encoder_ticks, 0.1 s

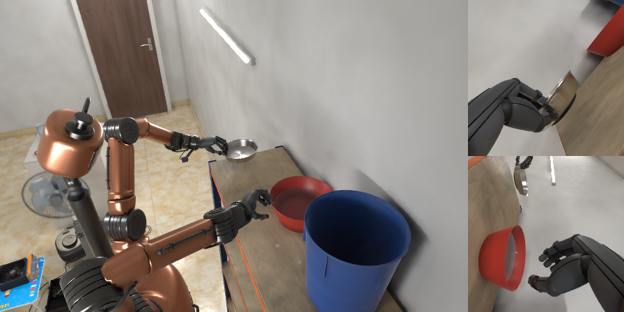R joints -31 -7 -13 118 37 15 -103, 460 -75 1679, 71 5 -71, 29 89 35, 25, tips 13 20 104, 17 58 105, 3 58 105, -11 58 102. L joints 56 10 7 109 88 64 -136, 457 417 1550, 68 -27 -68, -63 26 -73, 0, tips 13 -34 104, 17 -44 105, 2 -43 105, -10 -49 101. Torso joints 528. Camera 214 -744 2393, 19 79 -59, 96 -28 -6
1699,1963,1901,3385,2472,2223,872,25,13,20,104,17,58,105,3,58,105,-11,58,102,2688,2167,2127,3292,3050,2778,496,0,13,-34,104,17,-44,105,2,-43,105,-10,-49,101,528

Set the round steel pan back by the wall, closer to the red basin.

1699,1962,1901,3386,2472,2223,872,25,13,20,104,17,58,105,4,58,105,-10,59,102,2687,2167,2129,3294,3056,2778,492,0,17,-65,85,16,-24,94,4,-33,99,-10,-48,100,528
